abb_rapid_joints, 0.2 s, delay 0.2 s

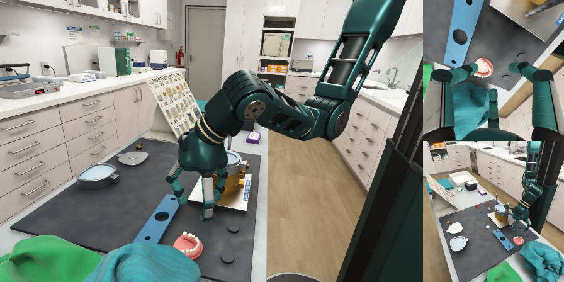R joints -53 17 95 -30 -86 -135, 384 313 983, -1 -1 -100, -100 -4 1, 65, tips 0 -41 152, 35 20 153, -35 20 153. Torso joints 826. Base. Camera 253 690 1287, 27 -89 -38, -95 -31 5
MoveAbsJ [-53.0,17.4,95.4,-29.9,-86.0,-134.6], vmax, fine, tool0;
g_MoveTo 64.7;
Set_thumb [0.0,-40.7,152.2];
Set_index [35.4,20.4,152.8];
Set_middle [-35.0,20.2,152.7];
Set_torso [826.2];
Set_base [0.0,0.0,0.0];

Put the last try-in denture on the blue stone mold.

MoveAbsJ [-55.5,22.6,80.1,-32.6,-79.5,-124.7], vmax, fine, tool0;
g_MoveTo 64.6;
Set_thumb [0.0,-40.5,153.0];
Set_index [35.1,20.7,152.9];
Set_middle [-34.7,20.5,152.8];
